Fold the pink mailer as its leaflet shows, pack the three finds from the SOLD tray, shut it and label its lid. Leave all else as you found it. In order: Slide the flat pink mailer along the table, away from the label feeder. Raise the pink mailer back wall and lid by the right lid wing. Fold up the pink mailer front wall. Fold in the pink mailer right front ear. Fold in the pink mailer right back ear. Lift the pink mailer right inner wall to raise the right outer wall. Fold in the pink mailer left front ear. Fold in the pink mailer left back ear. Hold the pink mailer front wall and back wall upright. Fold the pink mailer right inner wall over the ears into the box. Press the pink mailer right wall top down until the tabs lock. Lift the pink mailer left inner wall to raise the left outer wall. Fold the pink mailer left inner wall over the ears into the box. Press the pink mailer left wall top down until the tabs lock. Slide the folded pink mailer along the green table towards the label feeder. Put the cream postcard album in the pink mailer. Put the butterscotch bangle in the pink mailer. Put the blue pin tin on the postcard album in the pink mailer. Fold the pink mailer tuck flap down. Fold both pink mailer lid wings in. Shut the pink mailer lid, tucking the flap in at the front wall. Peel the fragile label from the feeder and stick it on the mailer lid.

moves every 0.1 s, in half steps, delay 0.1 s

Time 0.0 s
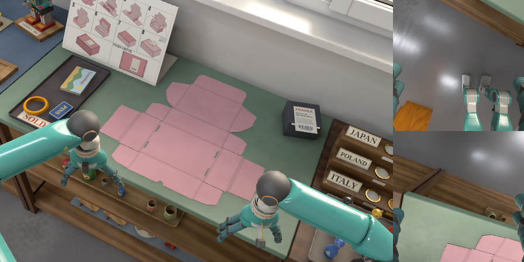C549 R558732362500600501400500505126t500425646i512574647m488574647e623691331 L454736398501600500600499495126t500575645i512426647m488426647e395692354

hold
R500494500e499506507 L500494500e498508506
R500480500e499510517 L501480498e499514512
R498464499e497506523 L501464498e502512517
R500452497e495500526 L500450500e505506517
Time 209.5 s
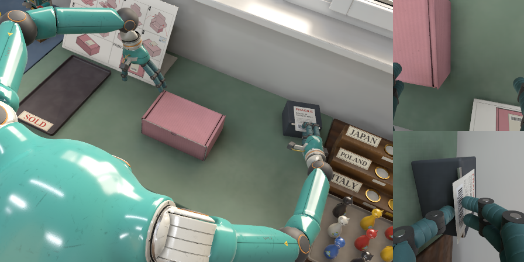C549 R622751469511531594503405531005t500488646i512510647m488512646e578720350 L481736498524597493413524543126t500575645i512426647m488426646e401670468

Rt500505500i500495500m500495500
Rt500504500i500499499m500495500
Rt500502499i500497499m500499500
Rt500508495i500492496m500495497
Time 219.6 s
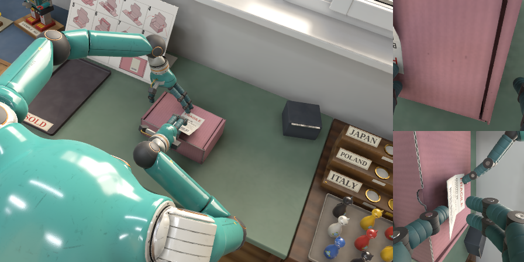C549 R512740453539545580520411541019t500481646i512517647m488517647e546742367 L504753491527596491415529544126t500575645i512423645m488424646e421682467

R479480455492500504500t500503499 Li500514505m500512505
R490488477494500501500 Lm500513505
R497496495497500500500t500501500 Li500515505
Rt500499500
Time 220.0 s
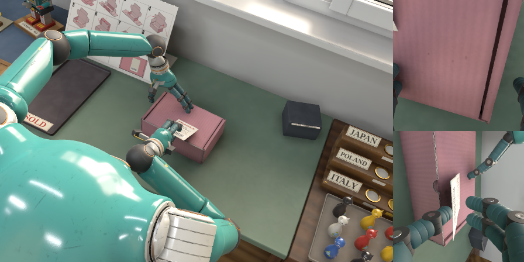C549 R508737445538550578521413545015t500484645i512517647m488517647e543744367 L504753491527596491415529544126t500575645i512424646m488424646e421682467

Li500516505m500514504
Rt500498500 Lm500514504
Lm500514504
R502502504 Li500516505m500514505
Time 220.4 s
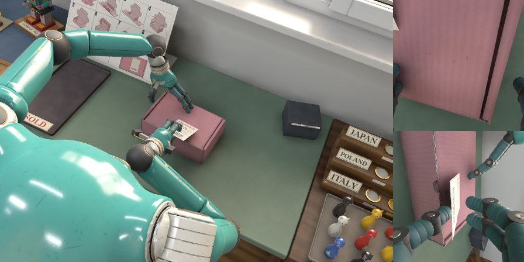C549 R508737445538550578522413545016t500483645i512517647m488517647e542744367 L504752491528596491415529544126t500575645i512425646m488425646e421682467

R501502506t500499501
hold
Rt500499501
Rt500499500
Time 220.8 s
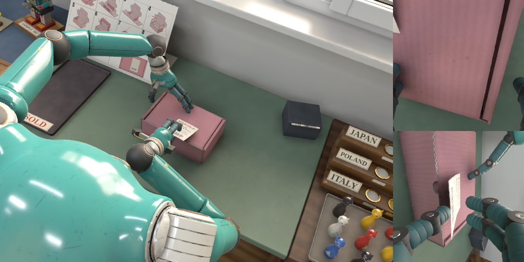C549 R508737445538550578522413545018t500482646i512517647m488517647e542744367 L504752491528596491415529544126t500575645i512425646m488425646e421682467

hold
Rt500506500i500494500m500494500 L491510505i500516505m500515505
Rt500505500 L491488505i500517506
Rt500505500i500494500m500494500 L492470504
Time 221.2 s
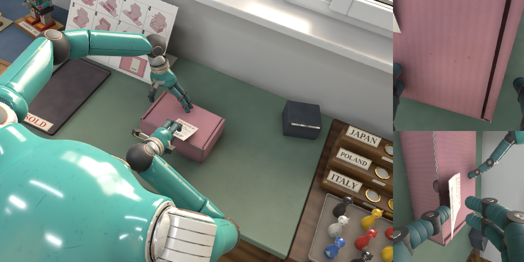C549 R508737445538550578522413545014t500484646i512514647m488514647e542744367 L504752491527596491414528543126t500575645i512428647m488428648e421682467

Rt500506500i500494500m500494500 L496460502i500510504m500509503e504466501
Ri500494500m500494500 L500456500502502504500i500497499m500496499
Rt500506500i500494500m500494500 L500462497500506503500i500488496m500489496
Ri500498499m500498499 L500470497499508502500i500487495m500488496
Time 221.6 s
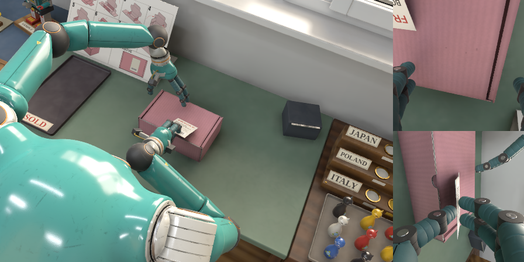C549 R508737446538550578522413545000t500491646i512507647m488507647e542744367 L503742491523597492414524545123t500575645i512436650m488434650e421675467

Rt500503498i500498498m500497498 L500470497500508500500
Rt500506496i500495497m500495497 L500478497i500495498
Rt500507496i500493497m500493497 L498492499
hold
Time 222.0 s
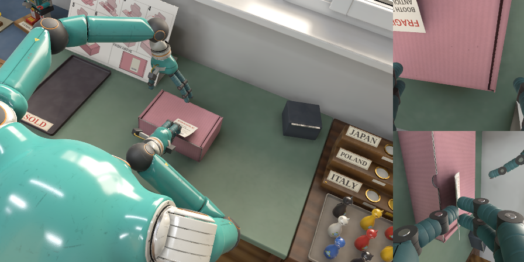C549 R508737446538550578522413545000t500492645i512506646m488506646e542744367 L503738491523597491416524548126t500575645i512427647m488427647e421673467

Rt500507497 L500502500
hold
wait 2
R500502497m500495498
Ri500495498
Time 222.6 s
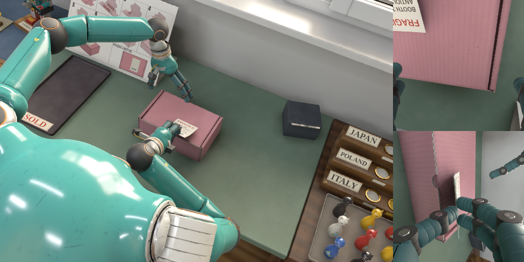C549 R508737446538550578522413545000t500492645i512505646m488505646e542744367 L503738491523597491416524548126t500575645i512426647m488427647e421673467

hold
hold
R498484509504498498500e505490517 L484496508
R499466520507498498500e505484527 L470492515
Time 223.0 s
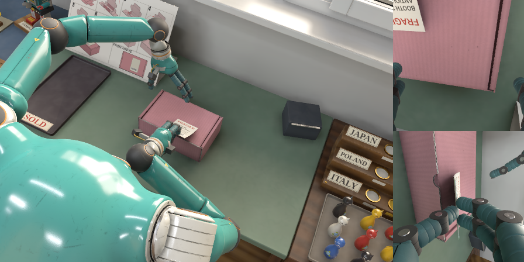C549 R508737445538550578522413545000t500492645i512505646m488505646e542744367 L503738491523597491416524548126t500575645i512426647m488427647e421673467

R505460529508498496500e505482527 L465490518500498500500
R514462537508500496500e507480523 L466490517
R523474549507500498500e511480521 L480496509499498502500
R527486559504500498500e514480518
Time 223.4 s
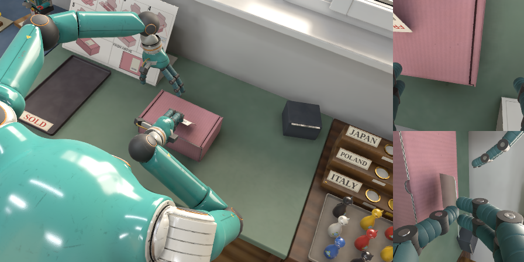C549 R510728454538543582519410539000t500492645i512506646m488505646e544739374 L495735495523597491415524547126t500575645i512426647m488427647e414672468

R527502557e513486513
R521512545
R511522524
R503526505
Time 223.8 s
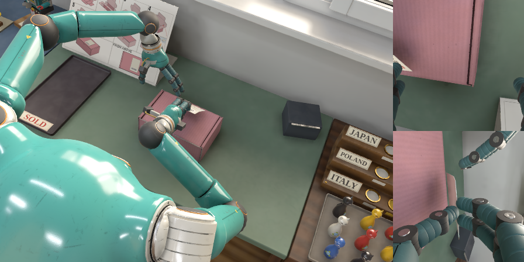C549 R515729464539543582518410539000t500492645i512506646m488505646e546737376 L495736495523597491415524546126t500575645i512426647m488427647e415672468

R496538492 L505502497
R492542484 L512506494
R492538484 L516508492
R494528488 L516508492
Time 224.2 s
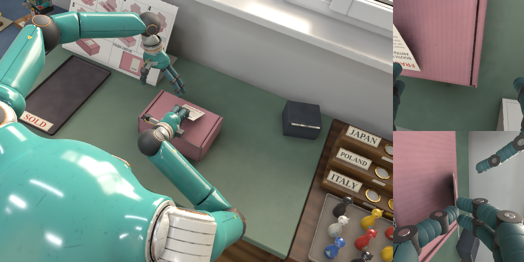C549 R514737462539543582518410539000t500492645i512506646m488505646e546739372 L497736494523597491415524546126t500575645i512426647m488427647e416672468

R496524492499500502500e503504490 L515508491
R496522492 L513508493
R498514493 L509504495
hold
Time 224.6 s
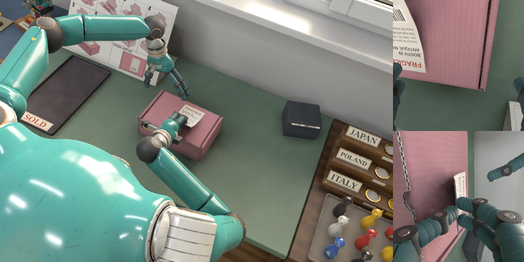C549 R513742460538543582519410539000t500492645i512506646m488505646e546741368 L500738492523597491415524546126t500575645i512426647m488427647e418673468

hold
R499500502
L501504498
R498500503 L512518491
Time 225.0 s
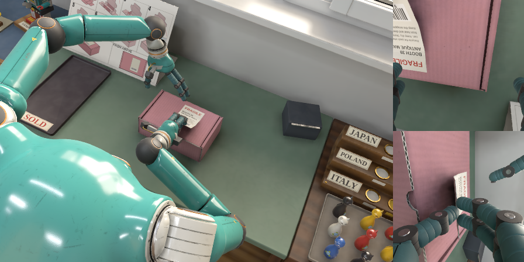C549 R513742460538543582519410539000t500492645i512506646m488505646e546741368 L500738492523597491415524546126t500575645i512426647m488427647e419673468

R495500503 L522536485
L517546488
R499500502 L507548495e510520497
L500542500e504516498
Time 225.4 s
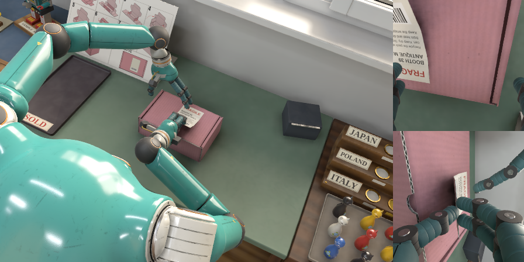C549 R513742460538543582519410539000t500492645i512506646m488505646e545742369 L504746490523597491415524546126t500575645i512426647m488427647e422677467

L500532500
L496524502
L492520504
L489522504
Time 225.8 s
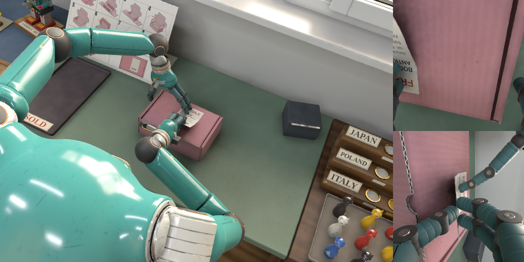C549 R512742460538543582519410539000t500492645i512505646m488505646e545742369 L503751490523597491415525546126t500575645i512424646m488425646e422680467

L489524504
L492522504i500505502m500505502
Li500508503m500508503
Li500511504m500510504
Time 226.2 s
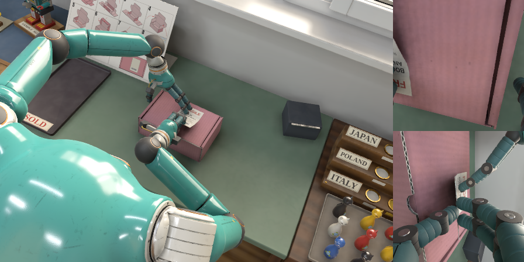C549 R512742460538543582519410539000t500492645i512505646m488505646e545741369 L502753491526596490416527546126t500575645i512419643m488419643e421682467

Li500512505m500512505
Li500513505m500513505
Li500514506m500514506
Rt500506497i500496498m500496498 Li500515507m500515506
Rt500502499i500499499m500499499 Li500516507m500516506
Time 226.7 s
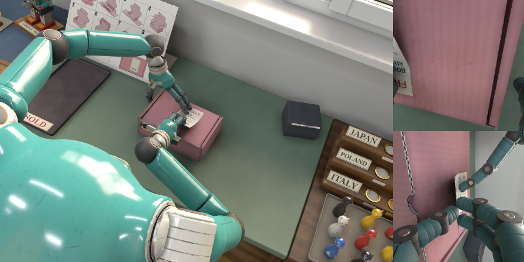C549 R512742460538543582519410539000t500492645i512505646m488505646e545742369 L503753491526596490416528546126t500575645i512420644m488420644e420682467

Rt500499500i500501500m500501500 Li500517507m500516506
Rt500498500i500502500m500502500 Li500517506m500517506
Rt500496500i500503500m500503500 Li500518506m500517506
Rt500495500i500505500m500505500 Lm500517506
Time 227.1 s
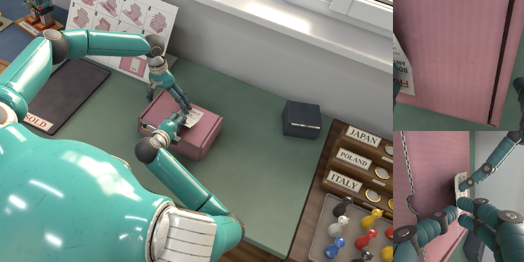C549 R512742460538543582519410539000t500490645i512507646m488507646e545742369 L503753490527596490416528546126t500575645i512423646m488423645e420682467

Rt500489500i500511500m500511500 Li500518506m500517506
Rt500488500 Li500518505m500517505
Rt500489500 Li500518505m500518505
Ri500504501m500504501 Li500519505
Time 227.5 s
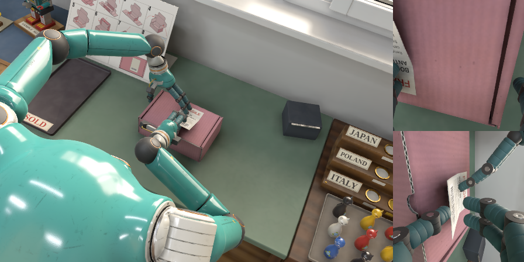C549 R512742460538543582519410539018t500480645i512515646m488515646e545742369 L503753490527596490416529546126t500575645i512424646m488424646e420682467

hold
Rm500501500 Lm500517505
Rt500501500 Li500518506m500517506
Rt500502500
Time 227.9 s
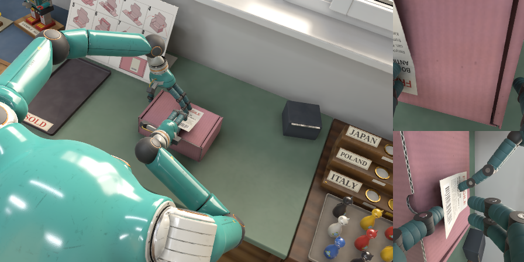C549 R513742460538543582519410539028t500474645i512519647m488519647e545742369 L503752490527596490416529546126t500575645i512425646m488426646e420682467

Rt500503500
Rt500503500
Rt500503500 Li500519506
R500500503t500503500 Lm500518505
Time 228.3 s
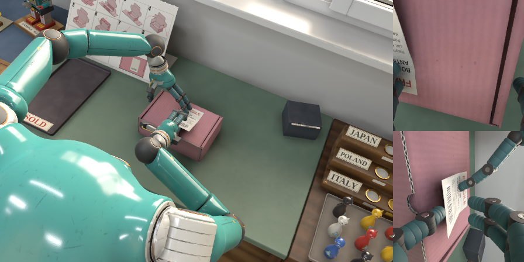C549 R512742460538543582519410539025t500477646i512519647m488519646e545742369 L503752490527596490416529546126t500575645i512425646m488425646e420682467

R499500504
hold
hold
R498502499
